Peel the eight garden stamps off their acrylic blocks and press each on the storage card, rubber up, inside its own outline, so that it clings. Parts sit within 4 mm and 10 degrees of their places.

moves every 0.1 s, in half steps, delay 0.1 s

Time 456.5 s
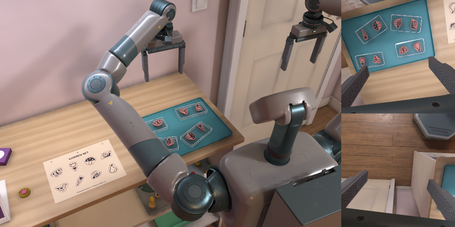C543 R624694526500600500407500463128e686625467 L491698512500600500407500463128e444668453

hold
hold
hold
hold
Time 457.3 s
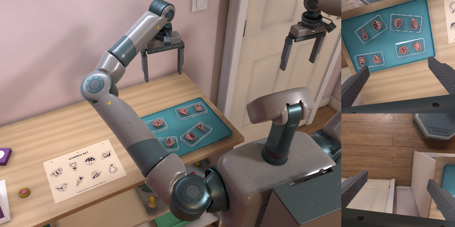C543 R625694526500600500407500463128e686626467 L495701514500600500407500464088e445667453

L564576538500506500460e536476519
L573586546502506499460e546494535
L577588551502506499486e552520548
L578590552502506499500
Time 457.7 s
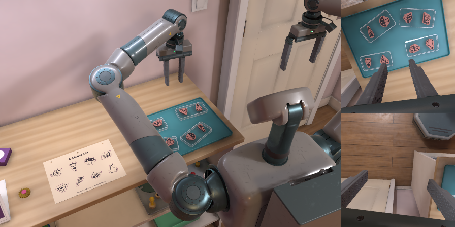C543 R625694526500600500407500463128e686626467 L506714521500600499406499467043e452665458

L580594554502506499500
L579596550502508499500
L577598548502508499500
L571602543
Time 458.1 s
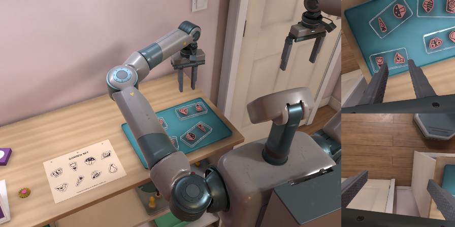C543 R625694526500600500407500463128e686626467 L520731531500600499404500471043e463674469

L564604541503506500500
L552602533503506500500
L540594527503506500500
L524576517502504499500
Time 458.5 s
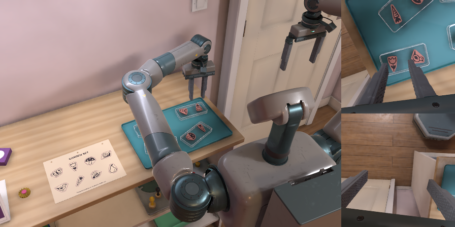C543 R625694526500600500407500463128e686626467 L530749538499600499403499474043e472685475

L513558507
L504532502502502499500
hold
hold
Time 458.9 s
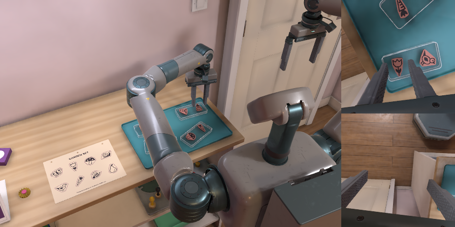C543 R625694526500600500407500463128e686626467 L532757539500600499403500476043e473690477

hold
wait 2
L499496496
hold
L499496496
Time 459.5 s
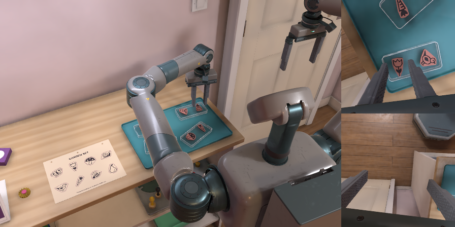C543 R625694526500600500407500463128e686626467 L532757539500600500403500476043e473689477

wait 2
L499500498
L499504498
L500508500
L500510500500502500500
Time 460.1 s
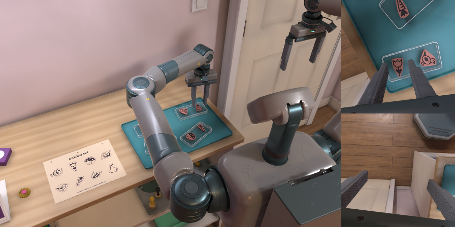C543 R625694526500600500407500463128e686626467 L532758539500600500403500476043e473690477

L500512500
L499512498
L499512498
L499510498
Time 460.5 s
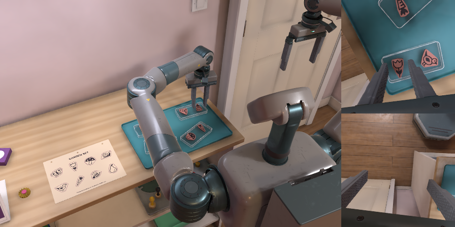C543 R625694526500600500407500463128e686626467 L532760539500600500403500477043e474691477

L499510498
L500510497
L500510497
L500510497
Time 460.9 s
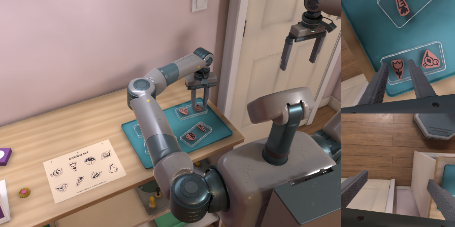C543 R625694526500600500407500463128e686626467 L532762539500600500403500477043e474693477

L497510497
L497508497
L497506497
L500504497
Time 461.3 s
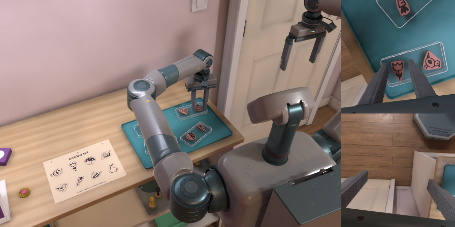C543 R625694526500600500407500463128e686626467 L532764539500600500403500477043e473694477

L500504497
L500504497
hold
L499504498
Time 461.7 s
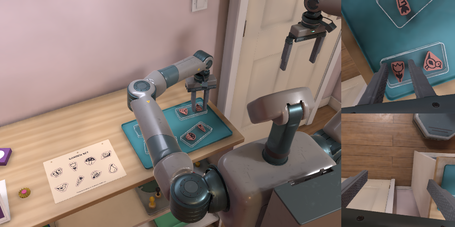C543 R625694526500600500407500463128e686626467 L532765539500600500403500477043e474694477

L499504498
L497504497
L499498498
hold
hold
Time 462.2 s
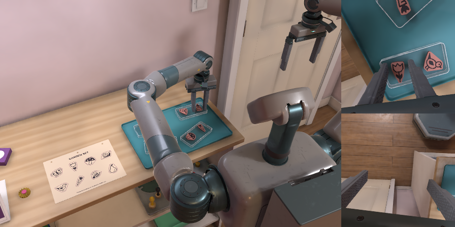C543 R625694526500600500407500463128e686626467 L532766539500600500403500477043e474694477

L500498497
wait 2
L500496497
L499492498
L497494497
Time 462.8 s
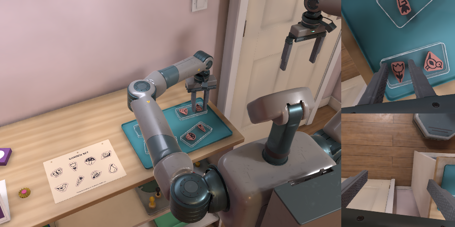C543 R625694526500600500407500463128e686626467 L532765539500600500403500477043e474694477

hold
hold
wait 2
L500498497
L500498497502500499477
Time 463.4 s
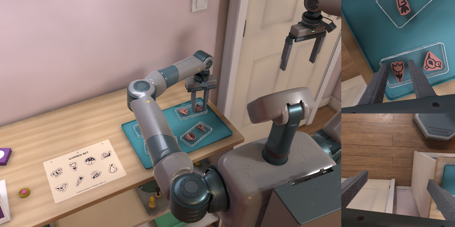C543 R625694526500600500407500463128e686626467 L532765539500600500403500477043e473694477

hold
hold
hold
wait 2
L499494498492500499490
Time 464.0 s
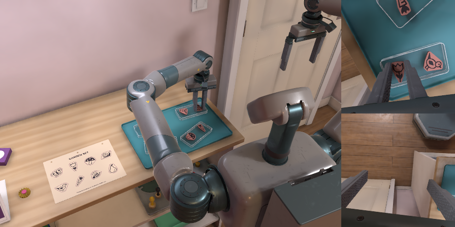C543 R625694526500600500407500463128e686626467 L532765539501600500403501477026e473694477

L499490498482500497500
L499486498472500494500
L500484500471500493500
L499476498474500493500
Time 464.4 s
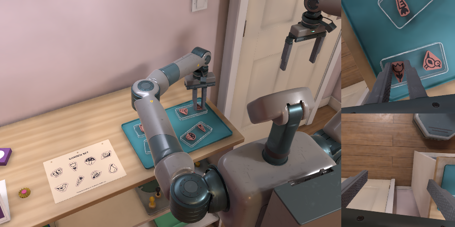C543 R625694526500600500407500463128e686626467 L532763539504599486403500477026e479695479

L497468497481498495500
L491458492487488497500
L479456484494476499500
L456458471500458500500
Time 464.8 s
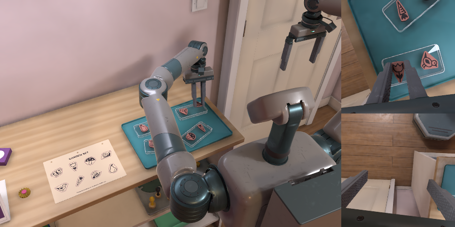C543 R625694526500600500407500463128e686626467 L531757539507597477404500471026e482693480

L434466456501444502500
L415472446503434500500
L408480441503430500500
L404486439503428500500
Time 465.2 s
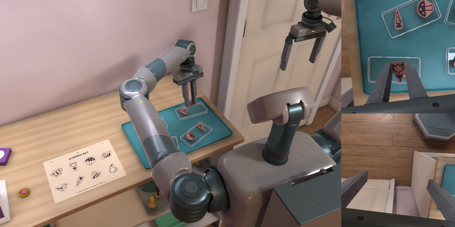C543 R625694526500600500407500463128e686626467 L518752531513598484421500438026e461691471

L403490440503428503500
L403492440501428504500e392484415
L401494441502428506500e401484413
L400496440502428506500e410482411
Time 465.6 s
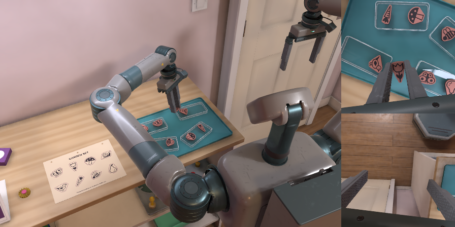C543 R625694526500600500407500463128e686626466 L501751521516598492455500411026e441688456

L400496440502428509500e416486409
L400496440502428509500
L400496440500428510500
L398498438499428508500
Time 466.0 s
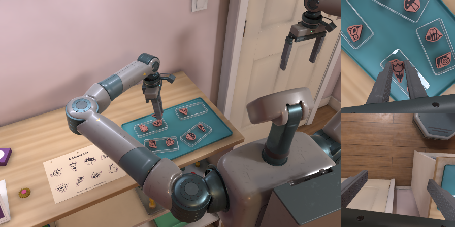C543 R625694526500600500407500463128e686626467 L483751511513599501498501400026e427686440

L398500438498428510500
L398498438496428508500
L398500438495430509500
L400500437493430508500e463492419
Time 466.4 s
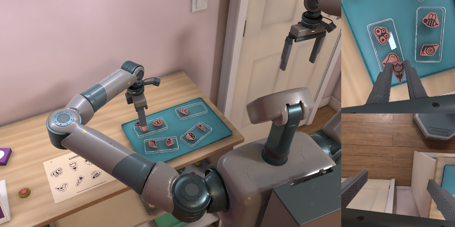C543 R625694526500600500407500463128e686626467 L465751500507600503541500409026e418685424

L400500437495428507500
L402500436495428507500
L400500437495428507500
L400504434495428504500
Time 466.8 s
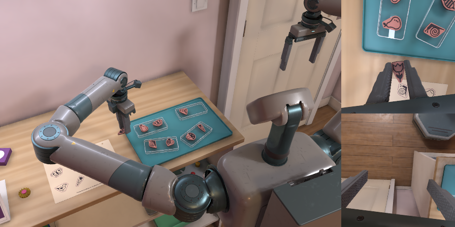C543 R625694526500600500407500463128e686626467 L448751489502600502576500434026e412685410

L400504434495428504500
L402504436497428503500
L403506437497428503500e484510426
L403508437498428501500e486510426
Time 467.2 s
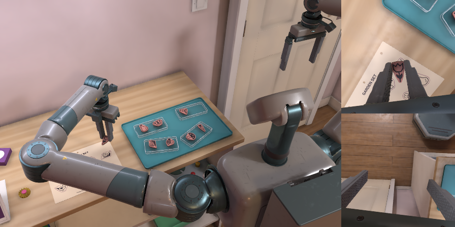C543 R624694526500600500407500463128e686626467 L430752478500600501596500473026e408687395

L403510437500428500500e489510426
L403514437500428500500
L405520440500430500500
L415526446498436501500
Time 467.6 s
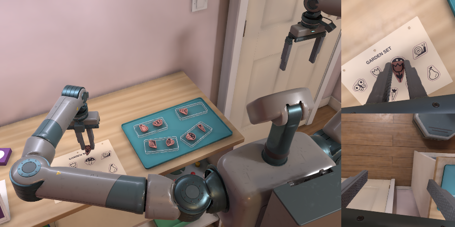C543 R624694526500600500407500463128e686626467 L413755467501600501599499517026e406690382

L428532453498442501500
L448534465498454501500
L467530475500466500500
L484518487501482502500
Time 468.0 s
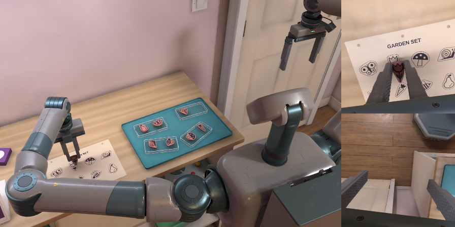C543 R624694526500600500407500463128e686626467 L403761461501600500589499546026e406693375

L495508494
hold
hold
hold
hold
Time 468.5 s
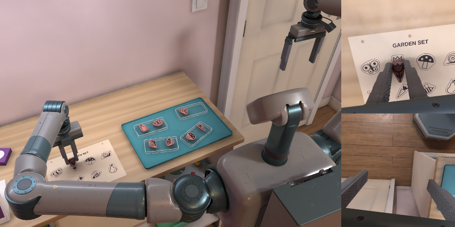C543 R624694526500600500407500463128e686626467 L402762460500600501587500549026e406694374

hold
L503498500
hold
L503498500
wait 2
L498510501
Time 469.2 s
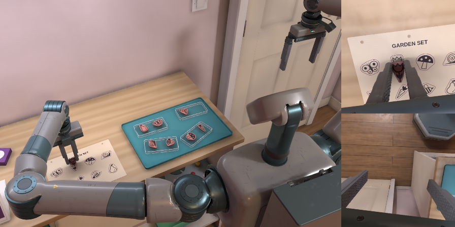C543 R624694526500600500407500463128e686626467 L402762460500600501587500548026e406694375

L497524505
L495530507
L495528504
L498520501
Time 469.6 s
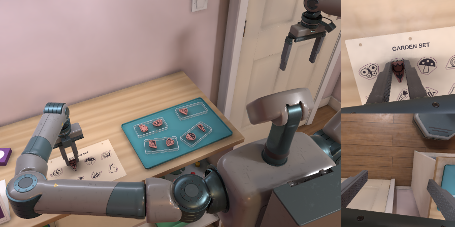C543 R624694526500600500407500463128e686626467 L401767461500600500587500549026e406695376

L502512499
L502504499
hold
hold
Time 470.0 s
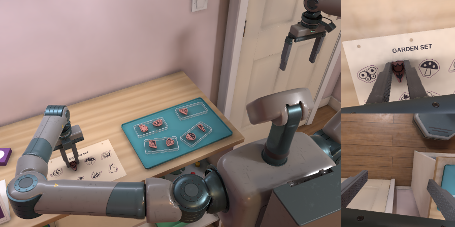C543 R624694526500600500407500463128e686626467 L401769461500600501587500548026e406696376

hold
L502498499500500500510
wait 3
L502494499
L502486499
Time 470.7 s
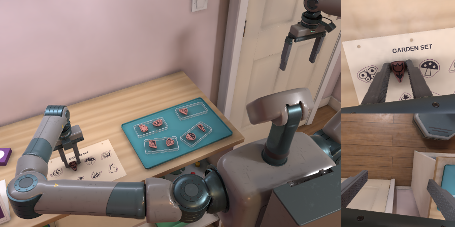C543 R624694526500600500407500463128e686626467 L401769461500600500587500548036e406696376

L503480497
L505482496
L506488495
L505492496
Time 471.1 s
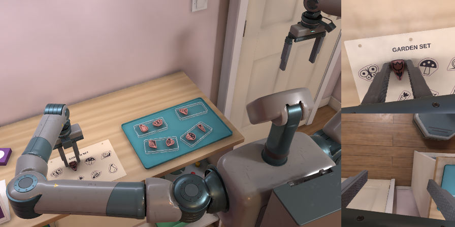C543 R624694526500600500407500463128e686626467 L401766461500600500587500548036e406695376

hold
hold
L502498499500500500464
hold
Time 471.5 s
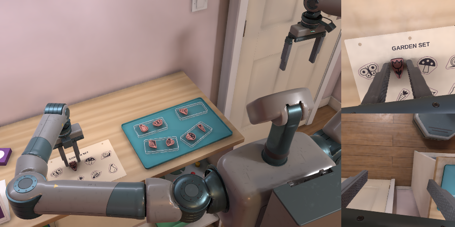C543 R624694526500600500407500463128e686626467 L402766461500600500587500548036e406695376

hold
hold
L502502499
L502506499
